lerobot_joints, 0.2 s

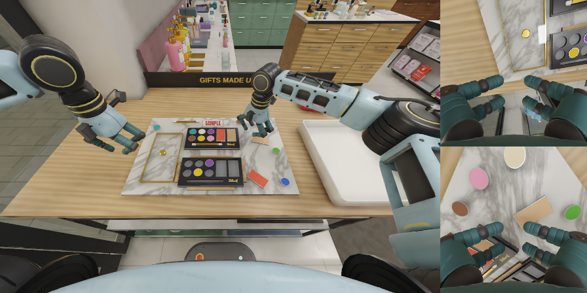R joints 91 31 -92 82 91 -88 -170, 536 -129 50, 0 1 -100, -75 -66 -1, 25, tips 19 -21 109, 19 21 109, -19 21 109, -19 -21 109. L joints 134 70 -117 125 110 -94 131, 373 262 157, 0 0 -100, -20 -98 0, 26, tips 19 21 109, 19 -21 109, -19 -21 109, -19 21 109. Torso joints 648. Base. Head 0 52. Camera 129 1 481, 61 0 -79, 0 -100 0
{"right_j1.pos": 91.1, "right_j2.pos": 30.5, "right_j3.pos": -92.3, "right_j4.pos": 81.8, "right_j5.pos": 91.3, "right_j6.pos": -87.8, "right_j7.pos": -169.8, "right_grip.pos": 23, "right_thumb_x.pos": 18.6, "right_thumb_y.pos": -20.8, "right_thumb_z.pos": 108.8, "right_index_x.pos": 18.6, "right_index_y.pos": 20.7, "right_index_z.pos": 109.0, "right_middle_x.pos": -18.6, "right_middle_y.pos": 20.7, "right_middle_z.pos": 108.8, "right_ring_x.pos": -18.6, "right_ring_y.pos": -21.2, "right_ring_z.pos": 109.0, "left_j1.pos": 134.2, "left_j2.pos": 69.8, "left_j3.pos": -117.5, "left_j4.pos": 125.2, "left_j5.pos": 109.7, "left_j6.pos": -93.6, "left_j7.pos": 130.8, "left_grip.pos": 23, "left_thumb_x.pos": 18.6, "left_thumb_y.pos": 21.2, "left_thumb_z.pos": 108.9, "left_index_x.pos": 18.6, "left_index_y.pos": -20.8, "left_index_z.pos": 109.1, "left_middle_x.pos": -18.6, "left_middle_y.pos": -20.8, "left_middle_z.pos": 109.1, "left_ring_x.pos": -18.6, "left_ring_y.pos": 21.1, "left_ring_z.pos": 109.1, "t1.pos": 648.2, "forward.pos": 0.0, "left.pos": 0.0, "turn_left.pos": 0.0, "pan.pos": -0.1, "tilt.pos": 52.1}

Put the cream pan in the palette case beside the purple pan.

{"right_j1.pos": 90.8, "right_j2.pos": 31.0, "right_j3.pos": -92.0, "right_j4.pos": 77.1, "right_j5.pos": 91.1, "right_j6.pos": -88.1, "right_j7.pos": -161.5, "right_grip.pos": 23, "right_thumb_x.pos": 18.6, "right_thumb_y.pos": -20.9, "right_thumb_z.pos": 108.7, "right_index_x.pos": 18.6, "right_index_y.pos": 20.6, "right_index_z.pos": 109.1, "right_middle_x.pos": -18.6, "right_middle_y.pos": 20.5, "right_middle_z.pos": 108.9, "right_ring_x.pos": -18.6, "right_ring_y.pos": -20.6, "right_ring_z.pos": 108.7, "left_j1.pos": 134.2, "left_j2.pos": 69.8, "left_j3.pos": -117.5, "left_j4.pos": 125.2, "left_j5.pos": 109.7, "left_j6.pos": -93.6, "left_j7.pos": 130.8, "left_grip.pos": 23, "left_thumb_x.pos": 18.6, "left_thumb_y.pos": 21.1, "left_thumb_z.pos": 108.8, "left_index_x.pos": 18.6, "left_index_y.pos": -20.7, "left_index_z.pos": 109.2, "left_middle_x.pos": -18.6, "left_middle_y.pos": -20.7, "left_middle_z.pos": 109.2, "left_ring_x.pos": -18.6, "left_ring_y.pos": 21.0, "left_ring_z.pos": 109.2, "t1.pos": 648.2, "forward.pos": 0.0, "left.pos": 0.0, "turn_left.pos": 0.0, "pan.pos": 0.0, "tilt.pos": 52.1}
